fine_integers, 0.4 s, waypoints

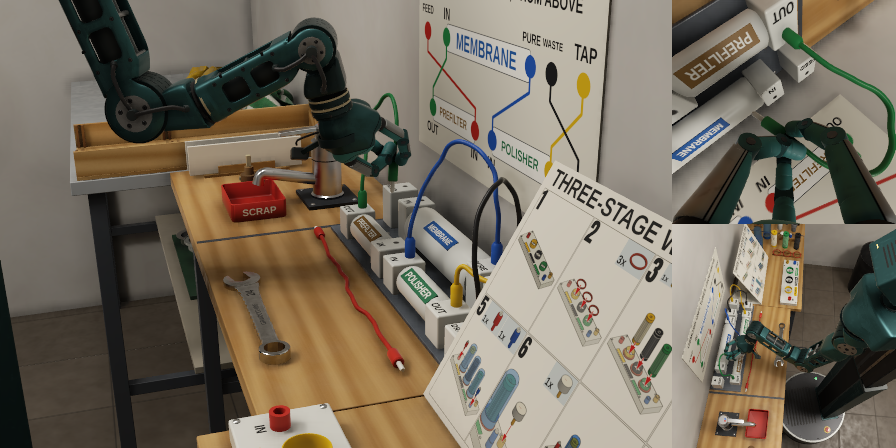R 514 -171 151, 77 18 -61, 54 31 78, 9, tips 0 18 129, 9 5 151, -9 5 150. Base. Camera -184 -1300 538, 44 83 -34, 88 -48 -3
51436,-17103,15097,13098,19800,8455,898,0,1762,12916,908,524,15062,-889,514,15039,0,0,0

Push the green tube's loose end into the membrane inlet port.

56757,-15674,14092,13385,17217,10450,1211,0,1759,12885,-1109,-628,13648,1150,-651,13598,1,0,3
